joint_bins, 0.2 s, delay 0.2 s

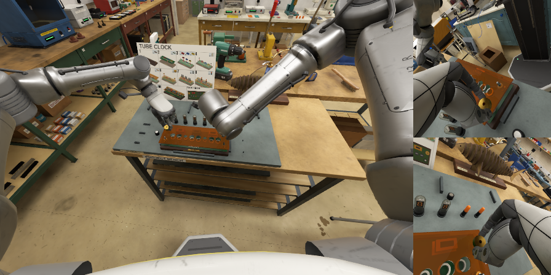R joints 106 41 -115 130 69 -84 161, 551 -120 87, 0 0 -100, 67 -75 0, 10, tips 16 32 133, 17 68 135, 7 48 69, -11 46 62. L joints 79 51 -76 91 128 -75 -80, 601 140 87, 0 0 -100, 62 79 -1, 10, tips 16 -33 134, 16 -68 135, 7 -49 69, -11 -46 61. Torso joints 720. Base. Head -4 50. Camera 134 -5 554, 64 -5 -77, -7 -100 0

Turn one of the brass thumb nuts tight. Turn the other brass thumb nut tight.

129 139 117 139 91 144 97 29 128 126 128 128 130 128 128 128 128 128 128 128 127 143 124 149 120 164 170 28 128 131 129 128 125 129 128 128 129 128 128 128 127 128 128 128 128 128
